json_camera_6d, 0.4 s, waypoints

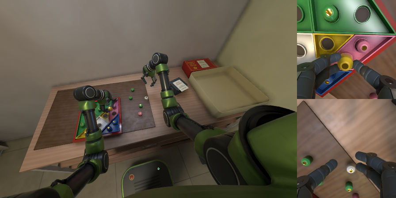R 2 -123 831, 0 60 80, 93 29 -21, 33, tips 0 -25 145, 12 24 147, -12 25 147. L -266 60 732, 1 59 81, 61 -64 47, 20, tips 0 19 145, 12 -18 147, -12 -19 147. Base. Camera 714, 0 -60 -80
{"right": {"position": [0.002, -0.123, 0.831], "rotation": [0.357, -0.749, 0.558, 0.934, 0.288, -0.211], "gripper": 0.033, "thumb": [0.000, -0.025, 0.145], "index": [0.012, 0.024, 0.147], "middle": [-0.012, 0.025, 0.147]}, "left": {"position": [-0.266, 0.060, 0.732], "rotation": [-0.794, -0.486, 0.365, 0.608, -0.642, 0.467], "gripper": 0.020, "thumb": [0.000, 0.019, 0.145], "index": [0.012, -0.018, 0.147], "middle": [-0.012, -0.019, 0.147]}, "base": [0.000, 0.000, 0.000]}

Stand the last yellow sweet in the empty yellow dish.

{"right": {"position": [0.002, -0.123, 0.831], "rotation": [0.357, -0.749, 0.558, 0.934, 0.288, -0.211], "gripper": 0.033, "thumb": [0.000, -0.026, 0.145], "index": [0.012, 0.024, 0.147], "middle": [-0.012, 0.024, 0.147]}, "left": {"position": [-0.311, 0.081, 0.719], "rotation": [-0.844, -0.426, 0.325, 0.536, -0.678, 0.503], "gripper": 0.006, "thumb": [0.000, 0.010, 0.143], "index": [0.012, -0.010, 0.144], "middle": [-0.012, -0.012, 0.145]}, "base": [0.000, 0.000, 0.000]}
